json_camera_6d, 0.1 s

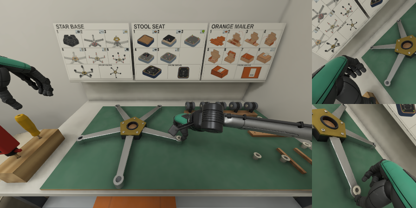R 105 133 467, 4 79 62, -33 -57 75, 21, tips 15 22 124, 15 72 126, 6 44 72, -10 41 65, -21 39 59. L -364 -18 309, 0 85 53, -20 52 -83, 62, tips 15 -8 124, 21 -85 126, 4 -85 125, -12 -86 122, -27 -88 109. Base. Head 0 20. Camera 435, 0 -84 -54
{"right": {"position": [0.105, 0.133, 0.467], "rotation": [-0.942, 0.236, -0.240, -0.334, -0.573, 0.749], "gripper": 0.021, "thumb": [0.015, 0.022, 0.124], "index": [0.015, 0.072, 0.126], "middle": [0.006, 0.044, 0.072], "ring": [-0.010, 0.041, 0.065], "little": [-0.021, 0.039, 0.059]}, "left": {"position": [-0.364, -0.018, 0.309], "rotation": [0.979, 0.106, -0.172, -0.202, 0.522, -0.829], "gripper": 0.062, "thumb": [0.015, -0.008, 0.124], "index": [0.021, -0.085, 0.126], "middle": [0.004, -0.085, 0.125], "ring": [-0.012, -0.086, 0.122], "little": [-0.027, -0.088, 0.109]}, "base": [0.000, 0.000, 0.000], "head": [0.001, 0.352]}

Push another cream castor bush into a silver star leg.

{"right": {"position": [0.105, 0.122, 0.458], "rotation": [-0.941, 0.237, -0.240, -0.335, -0.571, 0.749], "gripper": 0.021, "thumb": [0.015, 0.021, 0.124], "index": [0.015, 0.071, 0.126], "middle": [0.006, 0.044, 0.074], "ring": [-0.010, 0.040, 0.066], "little": [-0.021, 0.039, 0.059]}, "left": {"position": [-0.364, -0.018, 0.309], "rotation": [0.979, 0.105, -0.172, -0.202, 0.522, -0.829], "gripper": 0.062, "thumb": [0.015, -0.008, 0.124], "index": [0.021, -0.085, 0.126], "middle": [0.004, -0.085, 0.125], "ring": [-0.012, -0.086, 0.122], "little": [-0.027, -0.087, 0.109]}, "base": [0.000, 0.000, 0.000], "head": [0.002, 0.352]}
